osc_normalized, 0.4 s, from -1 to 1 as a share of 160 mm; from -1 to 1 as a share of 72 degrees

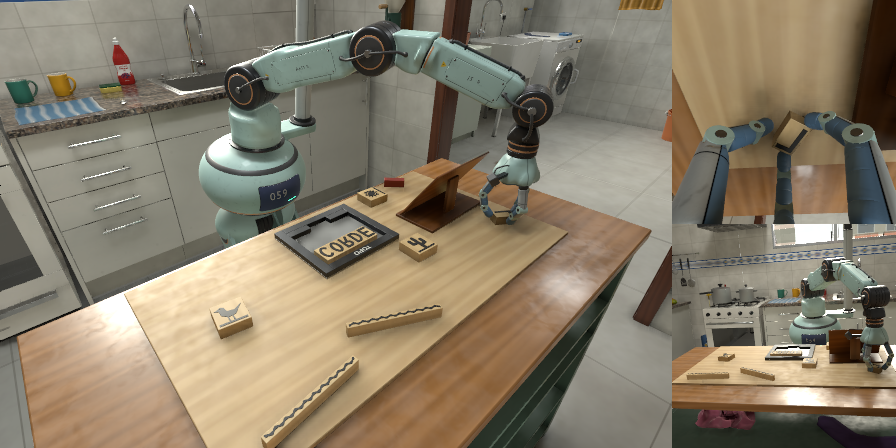R 620 257 35, 0 0 -100, -82 57 0, 46, tips 0 -22 146, 30 17 147, -30 17 147. Base. Camera 943 -547 496, -64 55 -53, 66 75 -2

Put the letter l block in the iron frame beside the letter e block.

[0.000, 0.000, 0.000, 0.000, 0.000, 0.000, 0.42, 0.000, 0.025, 0.000, 0.000, 0.000, 0.000, 0.000, 0.000, 0.000, 0.000, 0.000, 0.000]
